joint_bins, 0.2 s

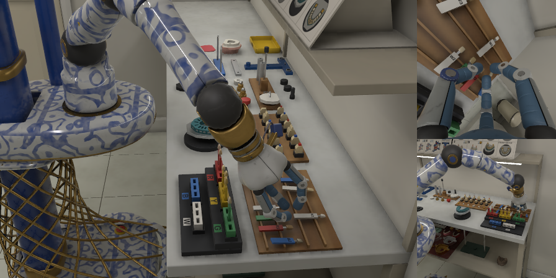R joints 61 49 4 73 34 44 -15, 491 -495 59, 53 -3 -85, 34 -91 25, 15, tips 0 -15 147, 13 7 146, -14 8 146. Torso joints 454. Base. Camera 285 -1126 596, 8 85 -52, 100 -8 0

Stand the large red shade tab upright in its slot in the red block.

114 140 114 106 115 138 151 27 128 128 128 128 128 128 128 128 128 128 128 128 128
